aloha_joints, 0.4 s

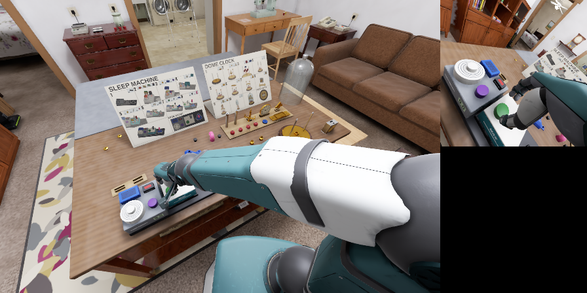R joints -60 -2 133 9 5, 267 392 124, -2 8 -100, 57 82 6, 45, tips 15 17 124, 23 76 125, 7 77 125. Torso joints 485. Base. Head 7 50. Camera 17 182 653, 64 8 -76, 12 -99 0
[-1.043, -0.038, 2.325, 0.150, 0.094, 0.47, 0.015, 0.017, 0.124, 0.023, 0.076, 0.125, 0.007, 0.077, 0.125, 0.485, 0.000, 0.000, 0.000, 0.118, 0.865]

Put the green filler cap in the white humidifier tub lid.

[-1.032, 0.022, 2.366, 0.044, 0.251, 0.47, 0.015, 0.017, 0.124, 0.023, 0.076, 0.125, 0.006, 0.076, 0.125, 0.485, 0.000, 0.000, 0.000, 0.120, 0.865]
